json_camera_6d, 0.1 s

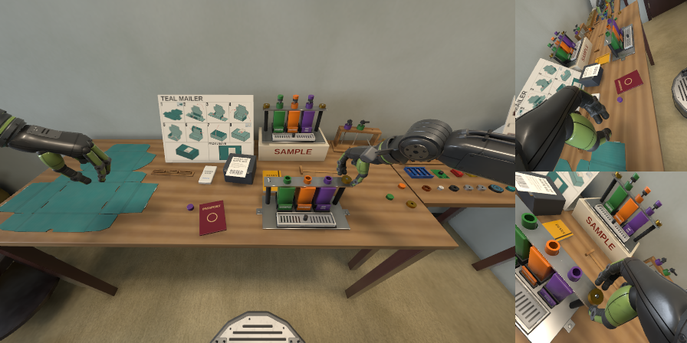R 287 17 545, 0 73 68, -29 -65 70, 36, tips 15 21 124, 24 72 126, 6 72 125, -10 40 65, -22 40 59. L -398 14 416, 0 73 68, -88 32 -34, 14, tips 15 -32 124, 23 -61 126, 7 -61 125, -10 -40 66, -21 -39 59. Base. Head 0 43. Camera 531, 0 -73 -68
{"right": {"position": [0.287, 0.017, 0.545], "rotation": [-0.957, 0.200, -0.209, -0.289, -0.650, 0.703], "gripper": 0.036, "thumb": [0.015, 0.021, 0.124], "index": [0.024, 0.072, 0.126], "middle": [0.006, 0.072, 0.125], "ring": [-0.010, 0.040, 0.065], "little": [-0.022, 0.040, 0.059]}, "left": {"position": [-0.398, 0.014, 0.416], "rotation": [0.470, 0.602, -0.646, -0.882, 0.324, -0.341], "gripper": 0.014, "thumb": [0.015, -0.032, 0.124], "index": [0.023, -0.061, 0.126], "middle": [0.007, -0.061, 0.125], "ring": [-0.010, -0.040, 0.066], "little": [-0.021, -0.039, 0.059]}, "base": [0.000, 0.000, 0.000], "head": [0.000, 0.749]}

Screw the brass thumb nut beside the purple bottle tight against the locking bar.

{"right": {"position": [0.287, 0.016, 0.545], "rotation": [-0.816, 0.394, -0.424, -0.578, -0.561, 0.592], "gripper": 0.036, "thumb": [0.015, 0.021, 0.124], "index": [0.024, 0.073, 0.126], "middle": [0.006, 0.072, 0.125], "ring": [-0.010, 0.040, 0.066], "little": [-0.021, 0.039, 0.060]}, "left": {"position": [-0.398, 0.014, 0.416], "rotation": [0.470, 0.601, -0.646, -0.882, 0.323, -0.342], "gripper": 0.014, "thumb": [0.015, -0.032, 0.124], "index": [0.023, -0.062, 0.125], "middle": [0.006, -0.061, 0.124], "ring": [-0.010, -0.040, 0.066], "little": [-0.021, -0.039, 0.059]}, "base": [0.000, 0.000, 0.000], "head": [0.002, 0.749]}
